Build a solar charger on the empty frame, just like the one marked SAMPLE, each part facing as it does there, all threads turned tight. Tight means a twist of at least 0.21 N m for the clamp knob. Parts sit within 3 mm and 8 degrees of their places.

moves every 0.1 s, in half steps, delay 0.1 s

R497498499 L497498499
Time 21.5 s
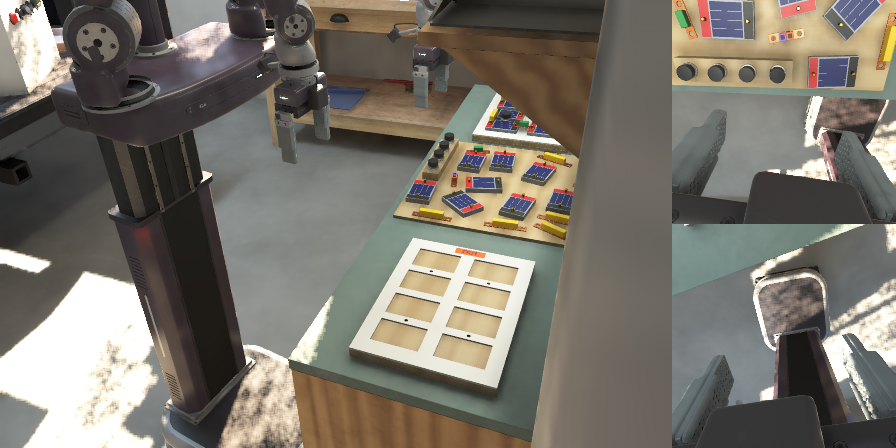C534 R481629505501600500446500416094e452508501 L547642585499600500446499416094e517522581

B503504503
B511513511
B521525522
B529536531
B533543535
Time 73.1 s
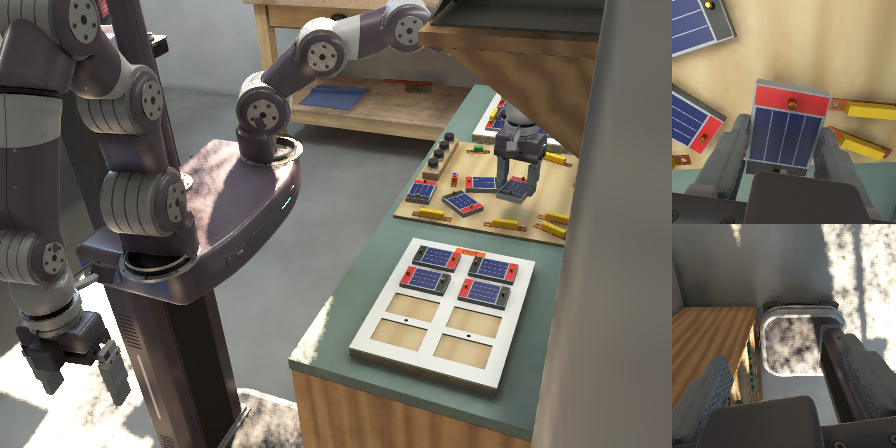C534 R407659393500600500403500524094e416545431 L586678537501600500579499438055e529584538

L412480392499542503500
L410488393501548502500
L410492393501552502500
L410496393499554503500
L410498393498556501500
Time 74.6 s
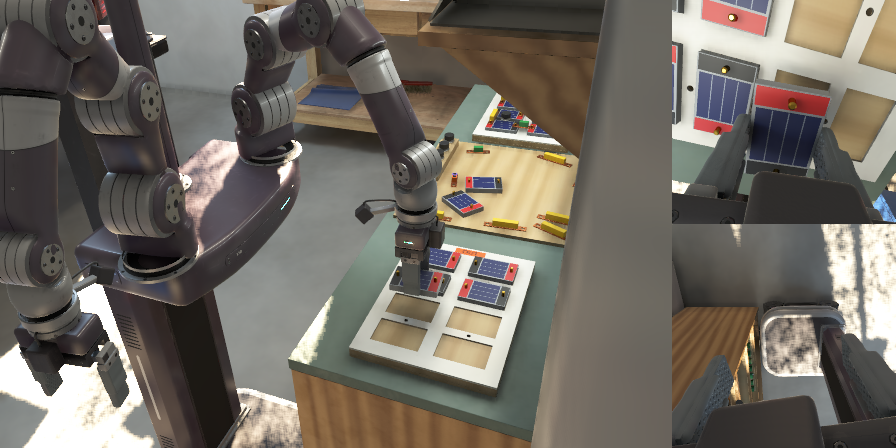C534 R406659392500600500403500524094e416545431 L525678464500600500463501407055e495566497

L493508495
hold
hold
L500514504
L502528504
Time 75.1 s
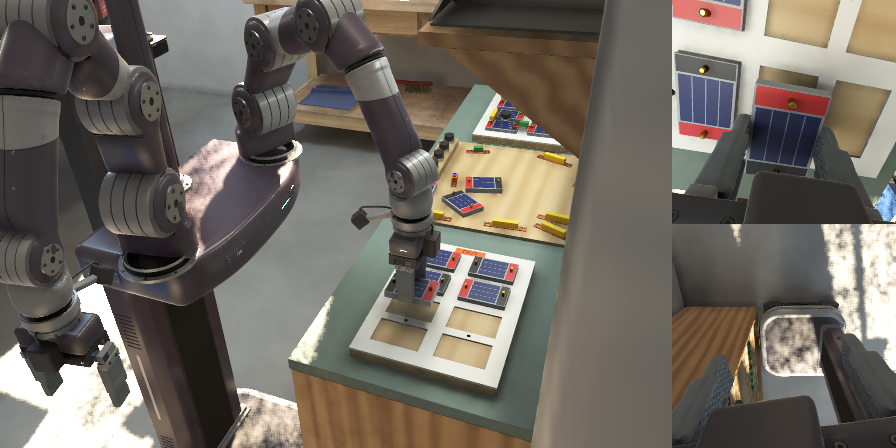C534 R406659392500600500403500524094e416545431 L524680462500600500459500409055e495568495

L502536504
L502532504499502498500
L499528503
L499520503
L499514503
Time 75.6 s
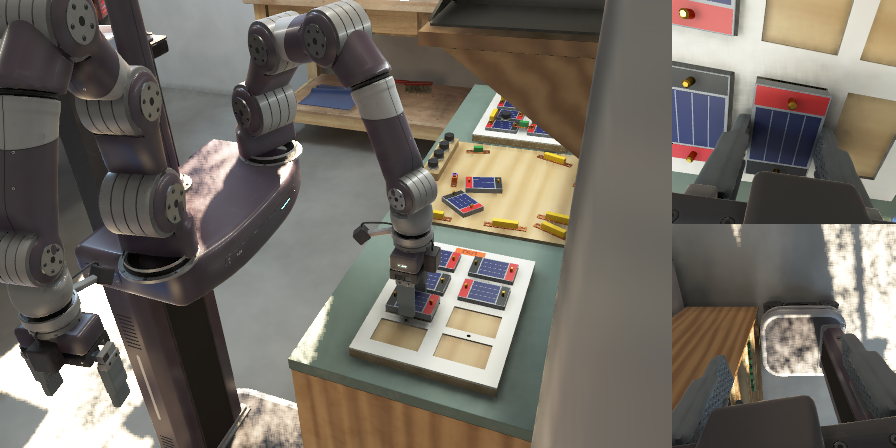C534 R406659392500600500403500524094e416545431 L524689462500600500458500409055e498573492

L499508503
hold
hold
L501500502500500500510
L501500502499500498508
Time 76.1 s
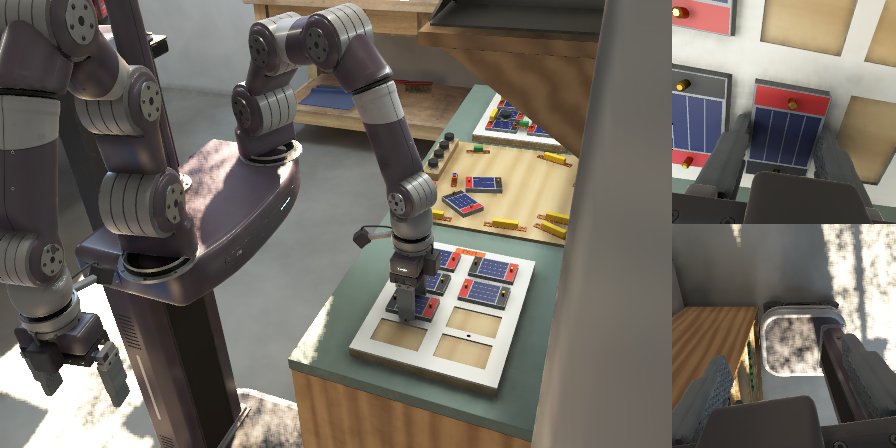C534 R406659392500600500403500524094e416545431 L524690462500600500458500409056e498574492

hold
hold
hold
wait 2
L499486503
L500470504
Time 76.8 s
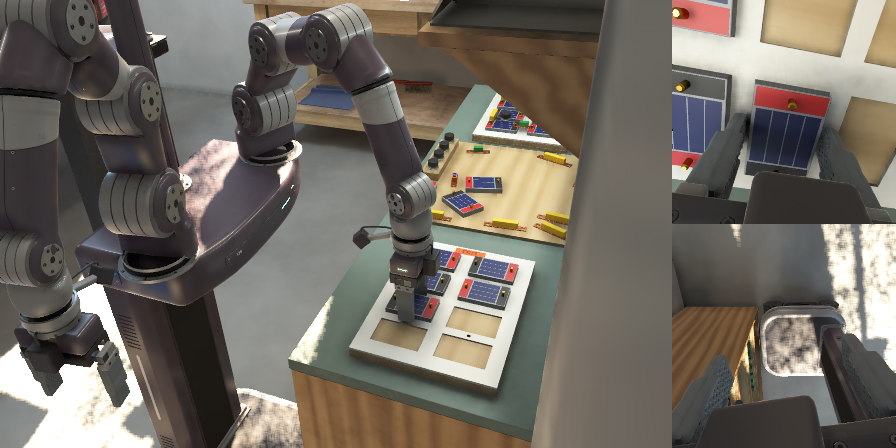C534 R406659392500600500403500524094e416545431 L524690462501600500458500409063e498574492

L505450520500504500500
L514442542501508502506
L530450577500514500500
L543466608500518500500
L550480625501522502500
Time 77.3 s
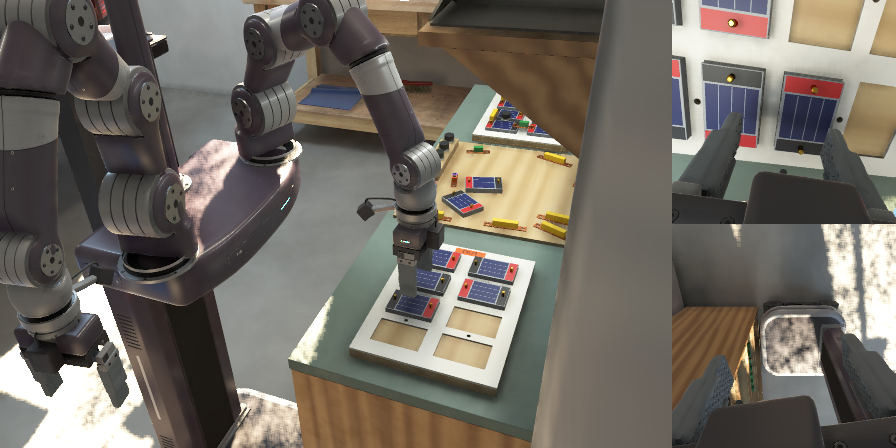C534 R406659392500600500403500524094e416545431 L527679470501600499453500412069e497566500

L552488630503524501500
L552494630504526498500
L551498631504528498500
L551498631503528501500
L551500631503528501500
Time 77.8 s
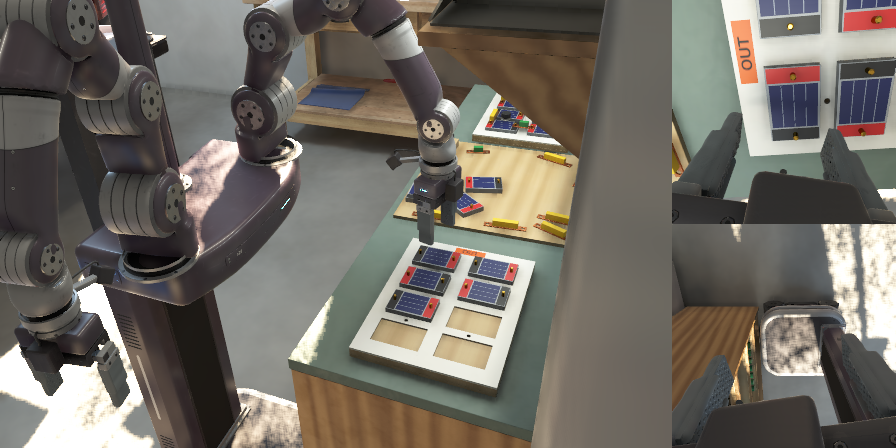C534 R406659392500600500403500524094e416545431 L541676502500600498435499424069e503562519

L552504630504528498500
L552508629504528498500
L548510621504526498500
L542514611504524498500
L535518592504522498500
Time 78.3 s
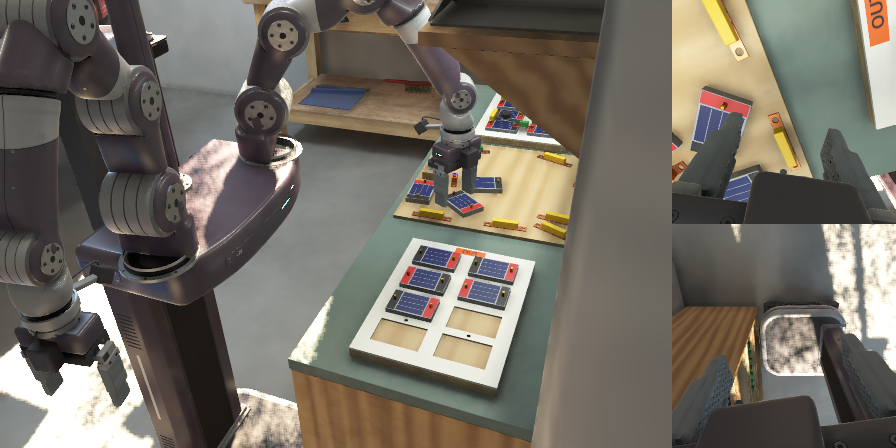C534 R407659392500600500403500524094e416545431 L554677534500600498418499442069e511565536

L527520571502518499500
L515520544502512499500
L507518523502508499500
L502510508
L501504502
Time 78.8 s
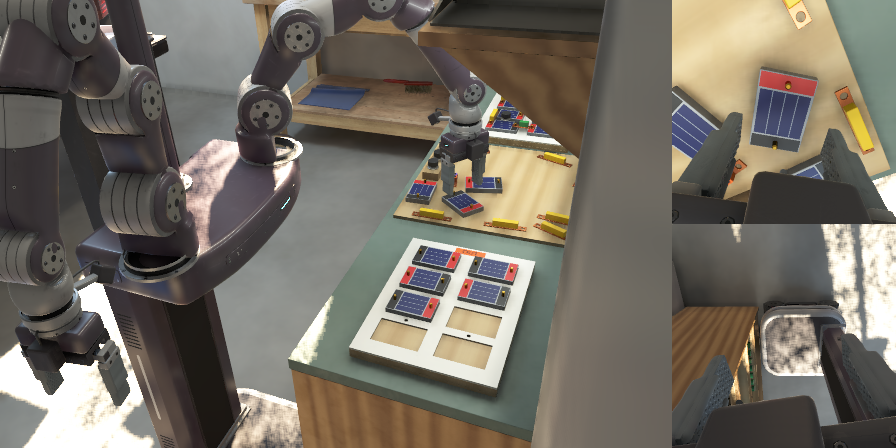C534 R407659392500600500403500524094e416545431 L561682550500600499411499455069e517571545

L500500500502500499500
hold
hold
L497516499
L497532499
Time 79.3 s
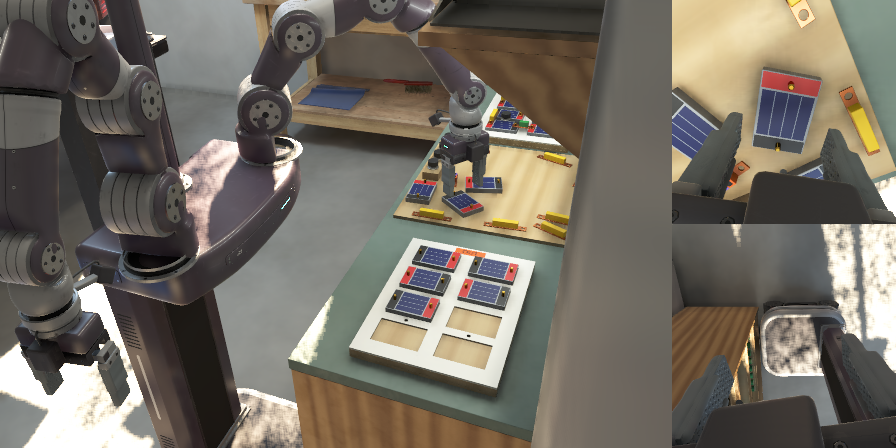C534 R407659392500600500403500524094e416545431 L561683550500600500411500455069e517572544

L499540498
L500538500
L500528500
L498516501502500499471
hold
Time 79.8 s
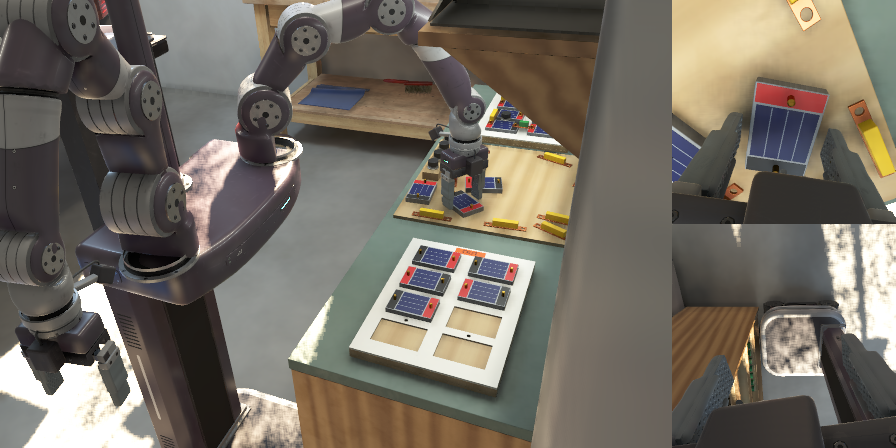C534 R407659392500600500403500524094e416545431 L561692550500600500411499455069e521577545

hold
hold
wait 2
L498488501
L498472501
L498444496500498500500
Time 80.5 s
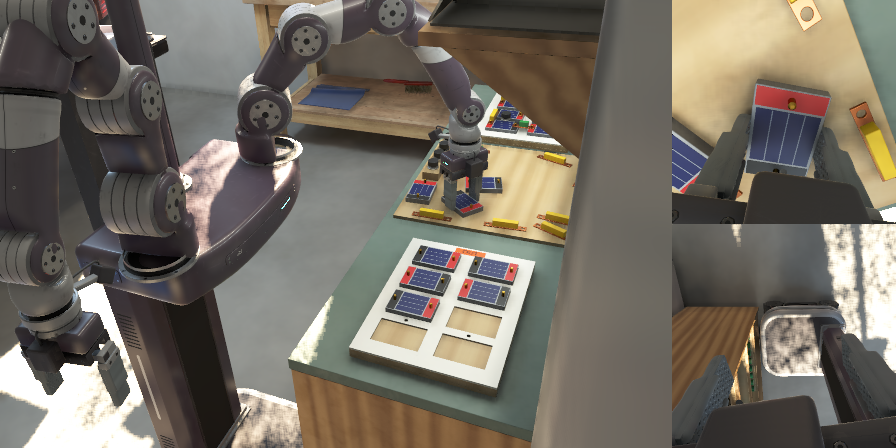C534 R407659392500600500403500524094e416545431 L561692550500600500411500455055e521577545

L497426486
L494430447500492500500
L489448407498488501500
L486468379498484501500
L486480370498480501500
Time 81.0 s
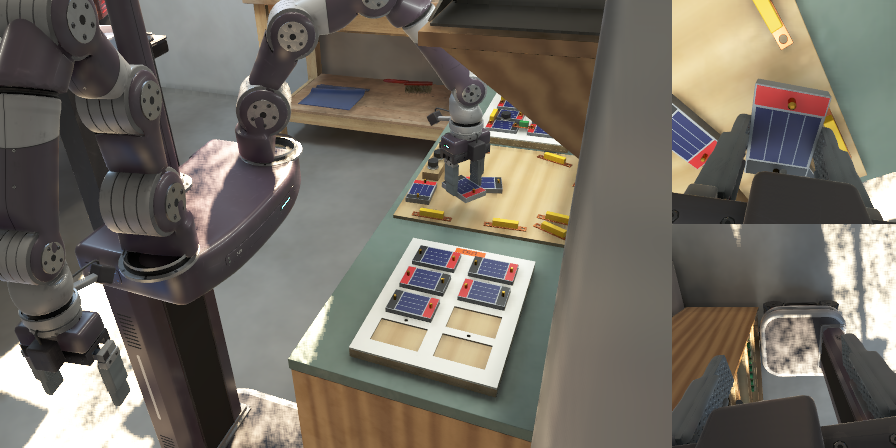C534 R406659393500600500403500524094e416545431 L560677540500600501413501450055e514567538

L485488369498476501500
L486492370498474501500
L486496370496474500500
L485498369496474500500
L487500368497472499500
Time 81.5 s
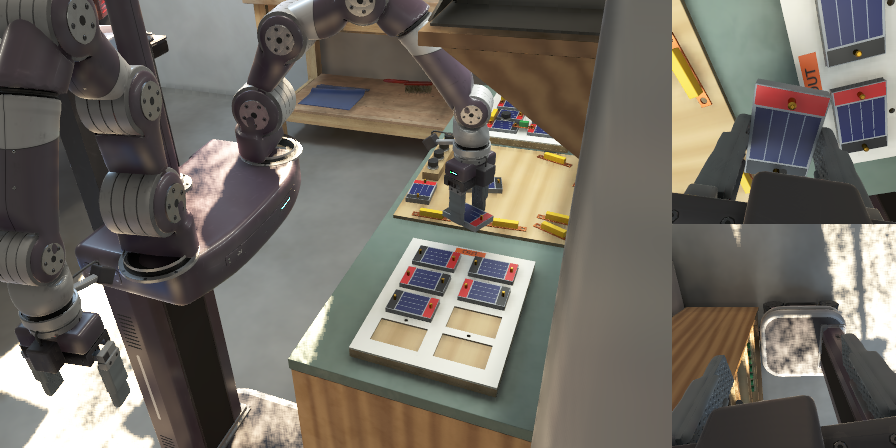C534 R407659392500600500403500524094e416545431 L556674507500600501425501433055e510566520

L485502369498472501500
L486502370497474499500
L485504373497474499500
L486506379496476500500
L487510390496478502500
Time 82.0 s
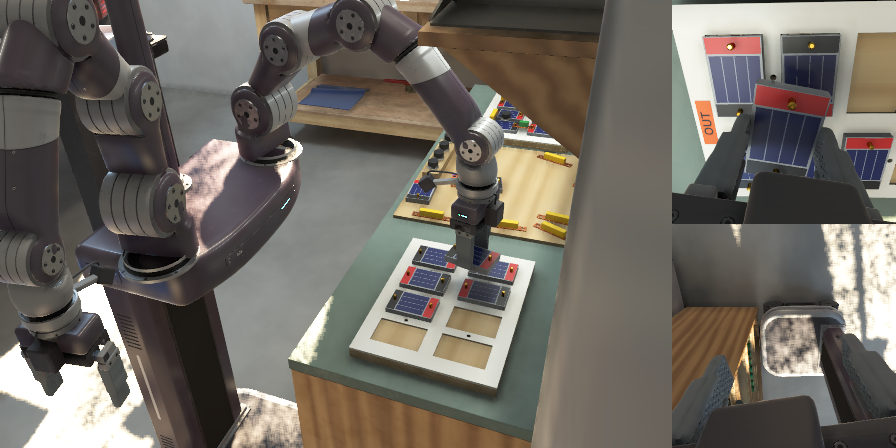C534 R407659392500600500403500524094e416545431 L552675473500600501444501417055e509572502

L490512409497480499500
L492516430497482499500
L494516458497488499500
L498514479497492499500
hold
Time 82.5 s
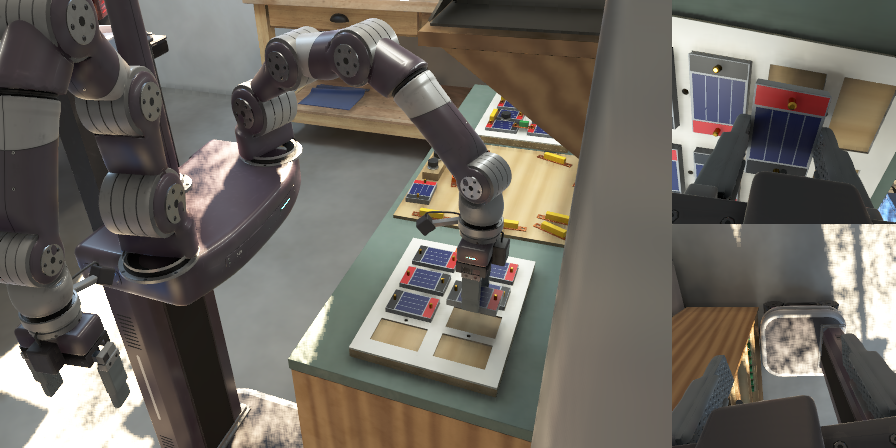C534 R407659392500600500403500524094e416545431 L550679452500600501458501409055e508581491

L498502501
hold
hold
L498512501
L498526501
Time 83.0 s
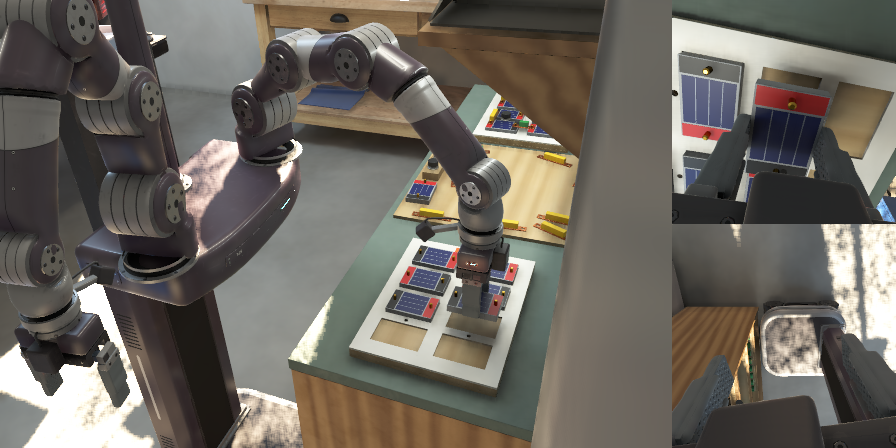C534 R407659392500600500403500524094e416545431 L549680451500600500459500409055e508582490

L499534503
L501532502500502500500
L499526503
L499518503
L499512503
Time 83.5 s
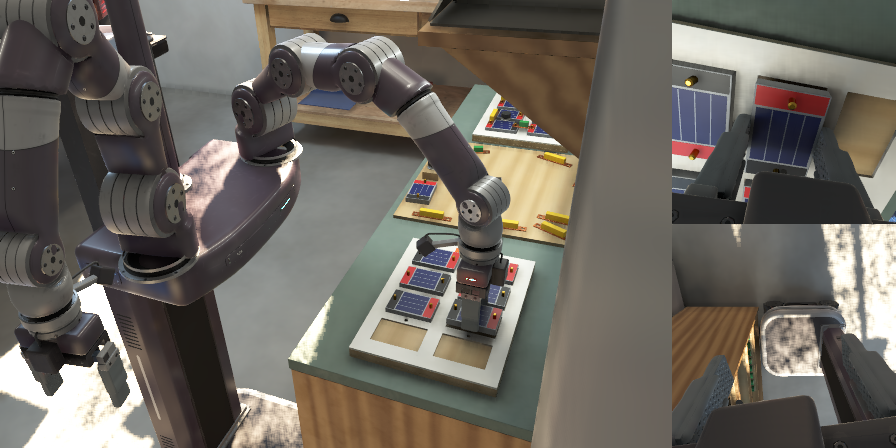C534 R407659392500600500403500524094e416545431 L549688451500600501459500409055e510587488

L499508503
hold
hold
L499500503500500500510
L499500503500500500508
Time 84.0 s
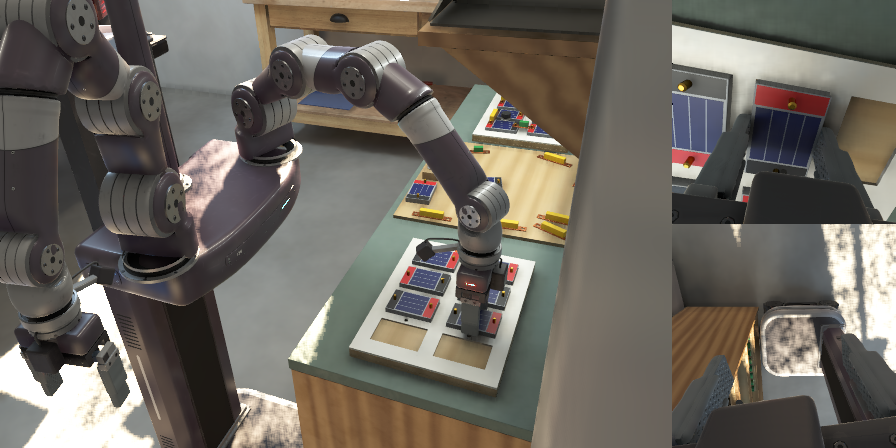C534 R406659392500600500403500524094e416545431 L550690451500600501458500409055e510589488

L501498502
hold
hold
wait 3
L499486503
L498472505
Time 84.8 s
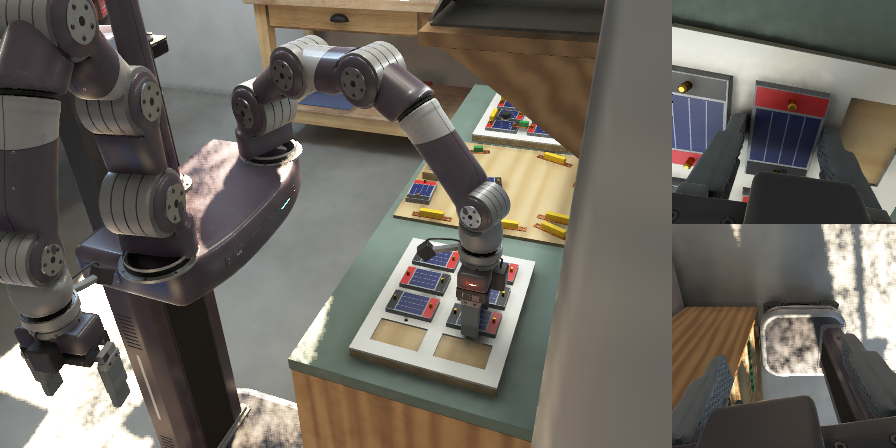C534 R407659392500600500403500524094e416545431 L550690451500600501458501409063e510589488

L502454521
L508442543500498500506
L516450581500496500500
L524466613500494500500
L527480630501494502500
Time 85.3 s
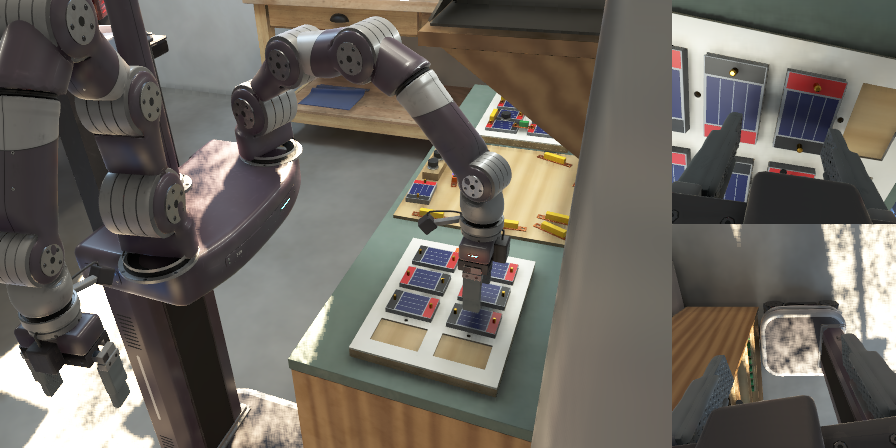C534 R406659392500600500403500524094e416545431 L552679459500600500460500408069e509579494

L527486634501492502500
L527492634502492499500
L527494634502492499500
L526496637503490501500
L526496637503490501500
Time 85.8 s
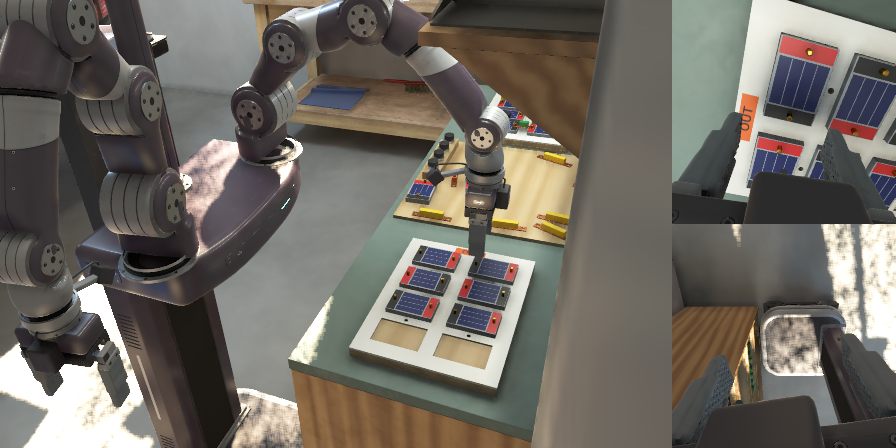C534 R407659392500600500403500524094e416545431 L559676492500600500466500406069e513571513

L528498636502490499500
L527500634502490499500
L527502634502490499500
L527502634502490499500
L528504636502492499500
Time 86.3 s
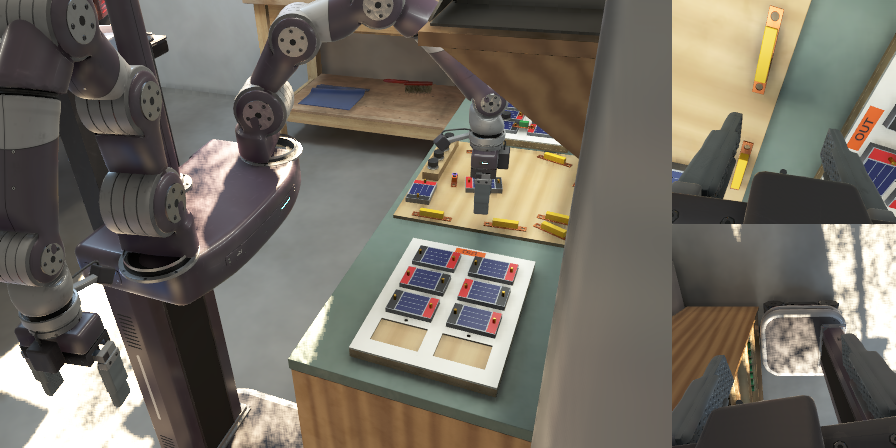C534 R407659392500600500403500524094e416545431 L567676527500600499474499403069e517570531

L527508634503492501500
L526510626503492501500
L524512613502492499500
L520516593502494499500
L514518571502494499500
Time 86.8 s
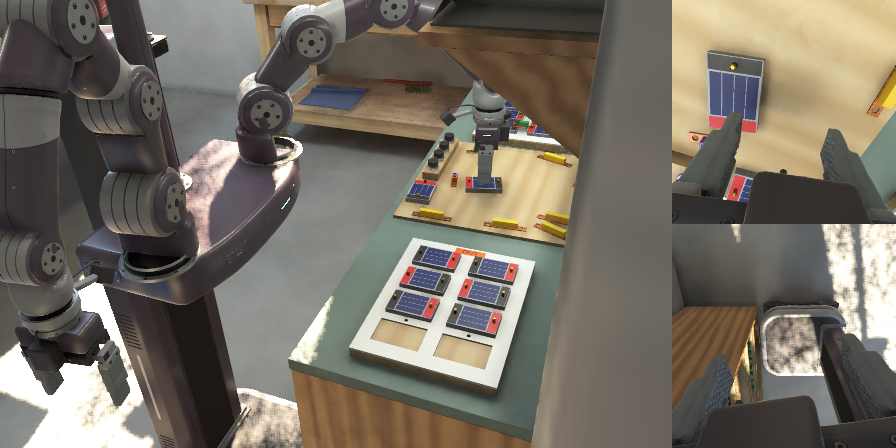C534 R407659392500600500403500524094e416545431 L574678559499600499481499402069e522576549

L509518545
L503516523
L500510509502498499500
hold
hold
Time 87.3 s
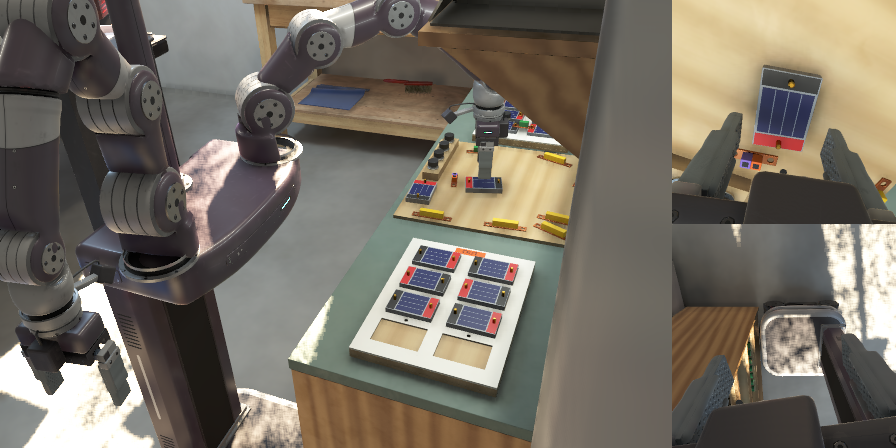C534 R407659392500600500403500524094e416545431 L577682570499600500484500401069e524582555

hold
hold
hold
L499498498
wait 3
L500516500
L499532498499502498500
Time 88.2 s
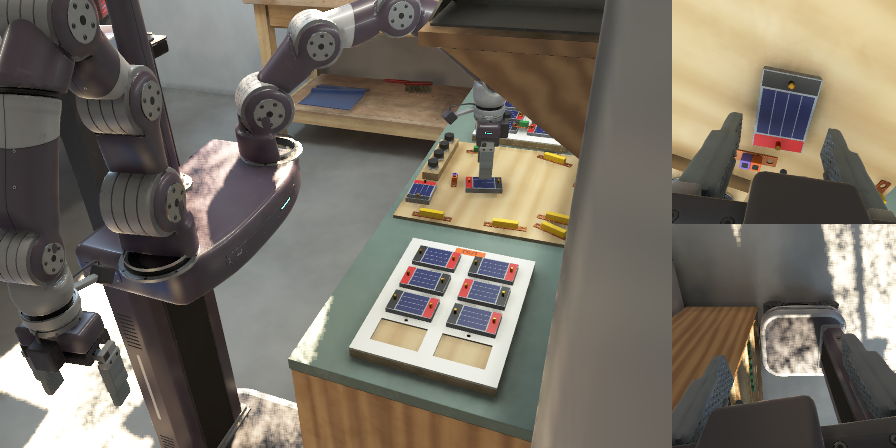C534 R407659392500600500403500524094e416545431 L577683569500600500484500401069e524582555

L499542498
L500538500
L498528501
L497516499502500499471
hold
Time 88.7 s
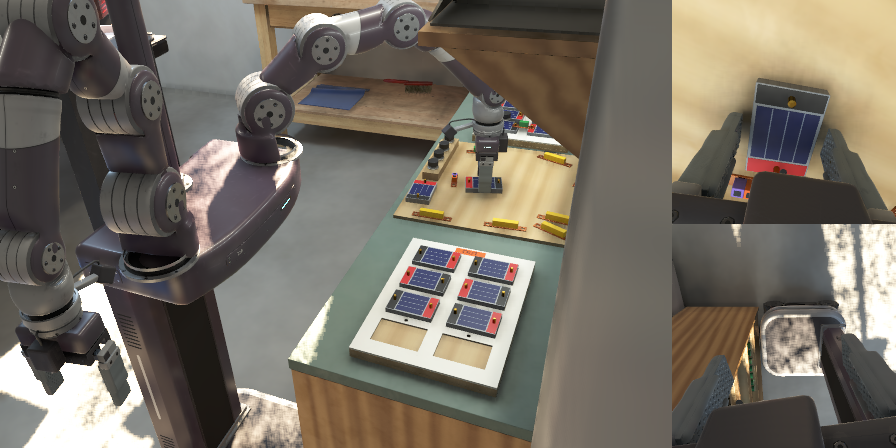C534 R407659392500600500403500524094e416545431 L577692569500600500483500401069e527588556

L497500499500500500500
hold
hold
hold
L500488500
L497470499
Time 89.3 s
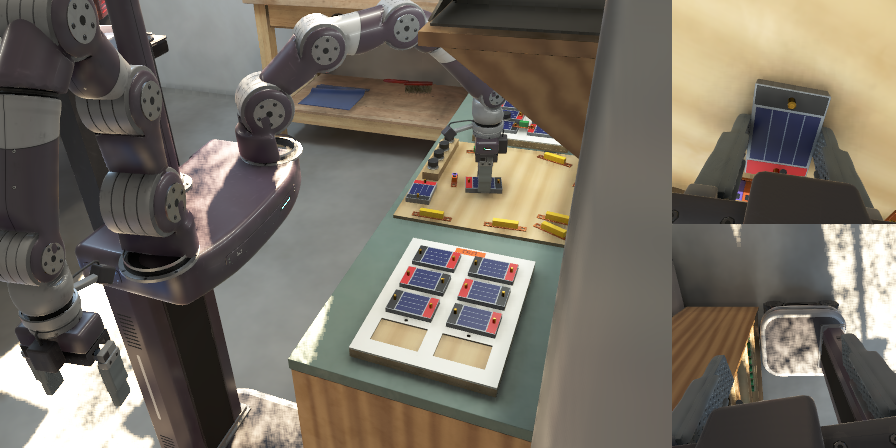C534 R407659392500600500403500524094e416545431 L577692569500600500483500401055e527588555

L496444497
L491426487500502500500
L475432450
L459450413500504500500
L447470390500504500500
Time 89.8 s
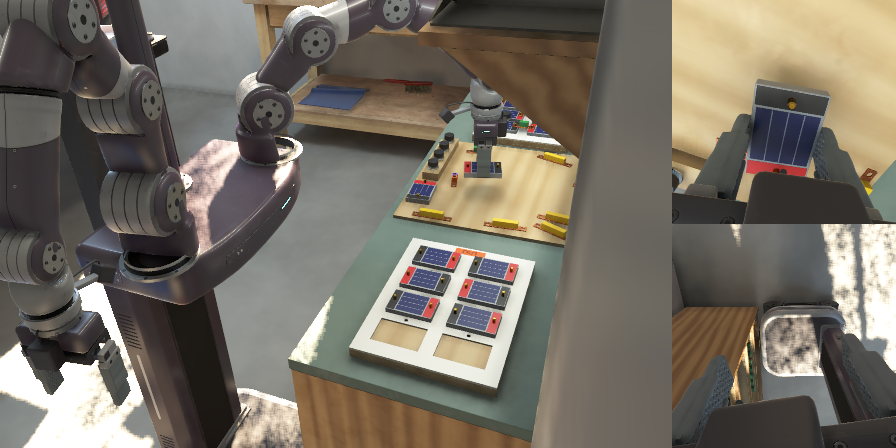C534 R407659393500600500403500524094e416545431 L574679563501600500483500402055e522578552

L444480385498506501500
L443488383498506501500
L442490386498506501500
L441494384496506502500
L443494383496508502500
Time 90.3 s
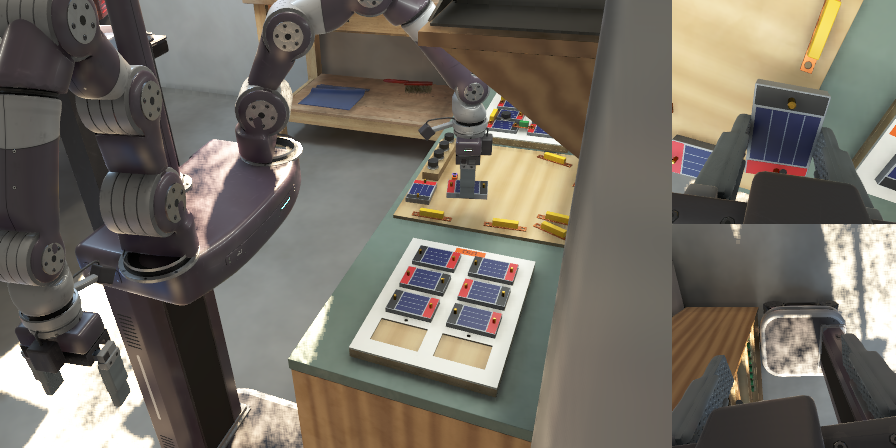C534 R407659392500600500403500524094e416545431 L559674534502600501478501403055e513566536

L443496383499508503500
L443496383498508501500
L441498384498508501500
L441500384496508502500
L443500383496508502500
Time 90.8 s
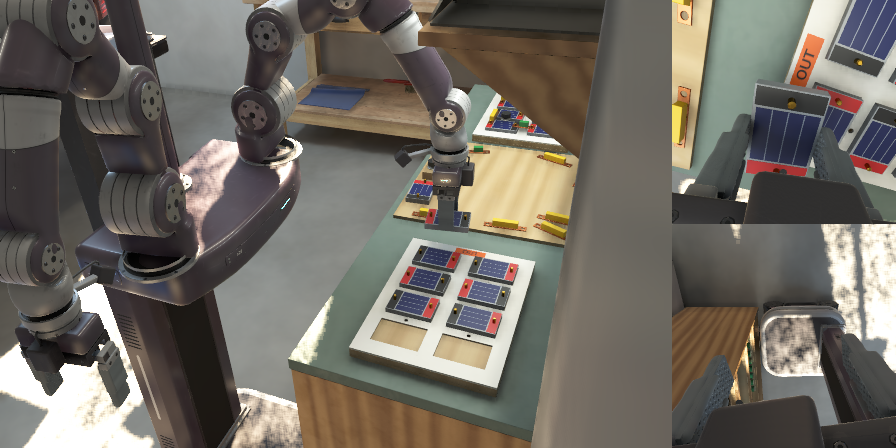C534 R407659392500600500403500524094e416545431 L545674504501600501471501404055e504562521

L443500383496508502500
L443502383498508501500
L444502385498508501500
L444504385498508501500
L442504386496506502500
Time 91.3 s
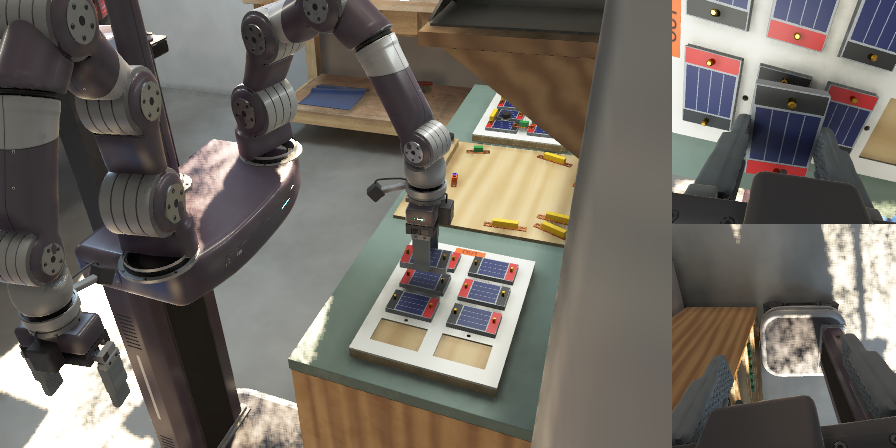C534 R406659392500600500403500524094e416545431 L530675474501600501465502406055e497563505

L446508393496506502500
L450508402496506502500
L461512419498506501500
L469514439498504501500
L480514461
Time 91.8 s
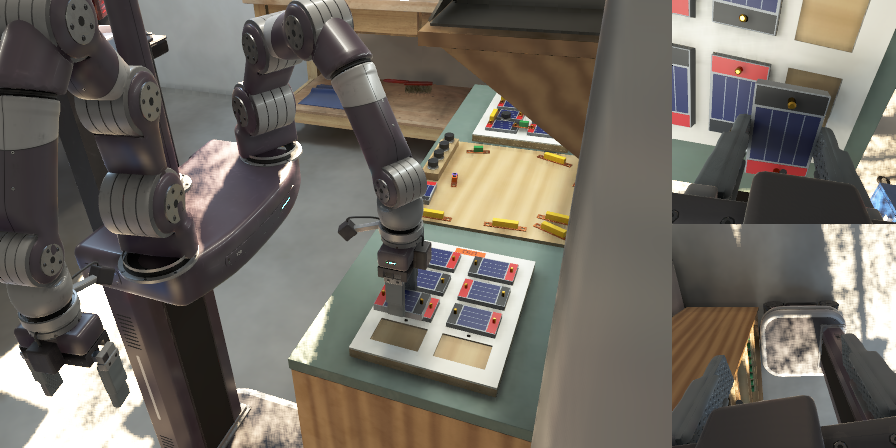C534 R406659392500600500403500524094e416545431 L518677450501600501460501408055e491569490

L489512479498502501500
hold
L497502499
hold
hold
hold
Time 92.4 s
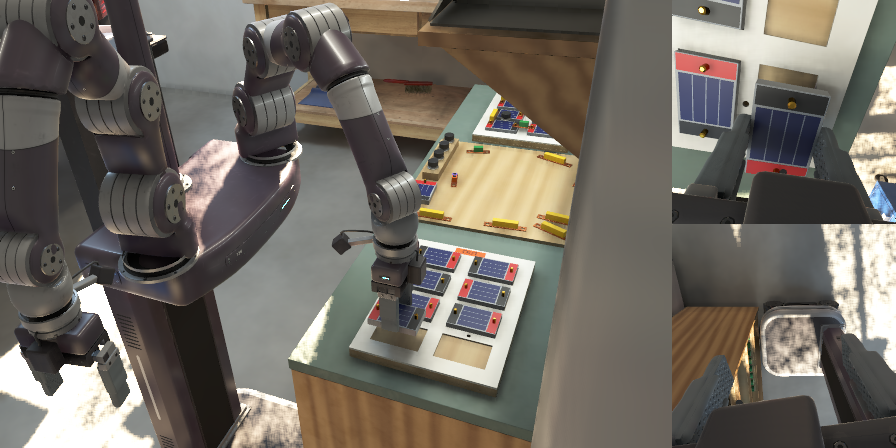C534 R406659392500600500403500524094e416545431 L516680445500600500459500409055e490572486

hold
L502498504
L501498506
L500498504
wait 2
L501512502
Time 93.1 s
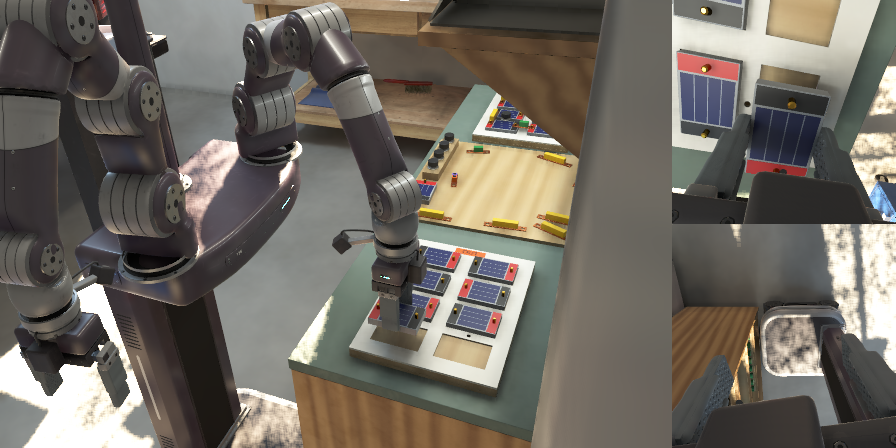C534 R406659392500600500403500524094e416545431 L516680446500600500459500409055e490572486

L504526503
L504534503499502498500
L503532501
L499526503
L499520503
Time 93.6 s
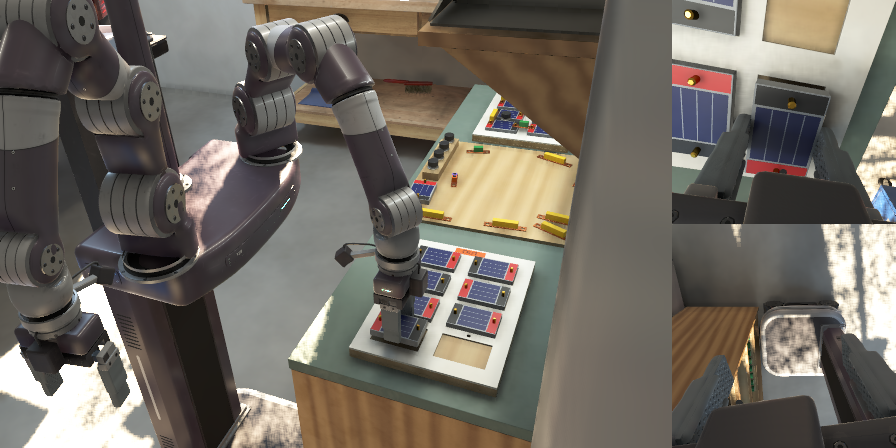C534 R406659392500600500403500524094e416545431 L517687445501600500458500409055e492576484

L499514503
L499508503
hold
hold
L499500503500500500510
L501498502499500498508
